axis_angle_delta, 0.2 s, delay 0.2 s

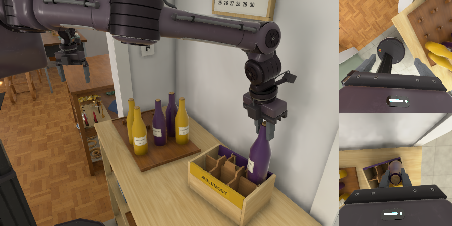R 457 -682 271, 23 -8 -97, -34 -94 0, 28. L 305 107 304, 0 0 -100, 49 -87 0, 110. Base. Camera -168 -887 660, 65 60 -47, 67 -74 -3

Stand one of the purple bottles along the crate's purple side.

right position: 0.0 0.0 -5.9; rotation: -0.44 0.90 0.04 0.1; gripper: 0.0
left position: 0.0 0.0 0.0; rotation: -1.00 -0.03 0.06 0.1
base: 0.0 0.0 0.0
